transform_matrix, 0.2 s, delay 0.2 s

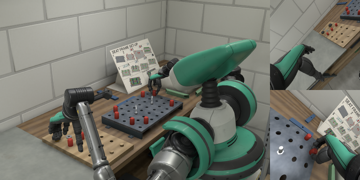R 616 -477 75, 2 0 -100, 100 1 2, 15, tips 14 31 124, 24 60 125, 5 62 125, -10 43 56, -22 42 51. L 359 382 270, 0 0 -100, -97 24 0, 96, tips 15 12 123, 21 -106 124, 4 -106 125, -13 -107 122, -28 -104 102. Base. Camera -306 920 804, 56 -73 -40, -79 -61 1
right matrix: -0.013 1.000 0.020 0.616 1.000 0.013 0.003 -0.477 0.003 0.020 -1.000 0.075; gripper: 0.015; thumb: 0.014 0.031 0.124; index: 0.024 0.060 0.125; middle: 0.005 0.062 0.125; ring: -0.010 0.043 0.056; little: -0.022 0.042 0.051
left matrix: -0.241 -0.970 0.003 0.359 -0.970 0.241 -0.004 0.382 0.003 -0.003 -1.000 0.270; gripper: 0.096; thumb: 0.015 0.012 0.123; index: 0.021 -0.106 0.124; middle: 0.004 -0.106 0.125; ring: -0.013 -0.107 0.122; little: -0.028 -0.104 0.102
base: 0.000 0.000 0.000

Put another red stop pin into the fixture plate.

right matrix: -0.013 1.000 0.021 0.616 1.000 0.013 0.003 -0.477 0.002 0.021 -1.000 0.070; gripper: 0.000; thumb: 0.014 0.047 0.119; index: 0.023 0.053 0.123; middle: 0.006 0.052 0.121; ring: -0.011 0.042 0.056; little: -0.021 0.042 0.051
left matrix: -0.241 -0.971 0.003 0.359 -0.970 0.241 -0.004 0.382 0.004 -0.004 -1.000 0.270
